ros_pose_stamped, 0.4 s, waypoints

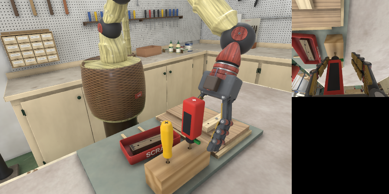R 688 -306 135, -12 -49 -86, 96 -28 2, 81. Base. Camera 821 -686 435, -58 71 -41, 79 61 -7
pose: {position: {x: 0.6876, y: -0.3064, z: 0.1350}, orientation: {x: 0.774, y: 0.577, z: -0.202, w: 0.165}}
gripper: {position: 0.0807}
base: {forward: 0.0000, left: 0.0000, turn_left: 0.000}

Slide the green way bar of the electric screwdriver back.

pose: {position: {x: 0.6827, y: -0.3035, z: 0.1350}, orientation: {x: 0.774, y: 0.578, z: -0.201, w: 0.166}}
gripper: {position: 0.0803}
base: {forward: 0.0002, left: -0.0005, turn_left: 0.000}
